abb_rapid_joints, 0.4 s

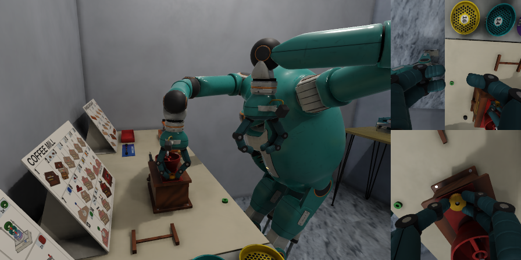R joints 112 11 -79 61 89 -85 95, 503 135 125, 4 -1 -100, 93 -37 4, 15, tips 0 -16 144, 12 16 146, -12 16 146. L joints 93 112 -60 135 -69 87 48, 327 342 253, 0 0 -100, 100 1 0, 28, tips 0 23 129, 12 -22 130, -12 -22 130. Torso joints 427. Base. Camera 631 816 442, -28 -93 -24, -96 28 2
T_ROB_R: MoveAbsJ [111.6,10.9,-79.1,60.5,89.0,-84.7,94.5], vmax, fine, tool0;
T_ROB_R: g_MoveTo 15.2;
T_ROB_R: Set_thumb [0.0,-16.4,144.3];
T_ROB_R: Set_index [11.5,16.2,146.1];
T_ROB_R: Set_middle [-11.5,15.6,146.2];
T_ROB_L: MoveAbsJ [93.3,112.3,-60.3,134.9,-68.7,86.6,47.8], vmax, fine, tool0;
T_ROB_L: g_MoveTo 28.0;
T_ROB_L: Set_thumb [0.0,23.2,129.3];
T_ROB_L: Set_index [11.5,-22.2,130.3];
T_ROB_L: Set_middle [-11.5,-21.7,130.4];
Set_torso [427.2];
Set_base [0.0,0.0,0.0];

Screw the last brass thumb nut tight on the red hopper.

T_ROB_R: MoveAbsJ [111.3,11.2,-78.6,61.0,88.5,-84.6,84.3], vmax, fine, tool0;
T_ROB_R: g_MoveTo 24.4;
T_ROB_R: Set_thumb [0.0,-21.4,144.6];
T_ROB_R: Set_index [11.5,20.9,146.3];
T_ROB_R: Set_middle [-11.5,20.6,146.6];
T_ROB_L: g_MoveTo 28.4;
T_ROB_L: Set_thumb [0.0,23.1,130.1];
T_ROB_L: Set_index [11.5,-22.9,130.0];
T_ROB_L: Set_middle [-11.5,-21.9,130.5];
Set_base [0.1,0.0,0.0];
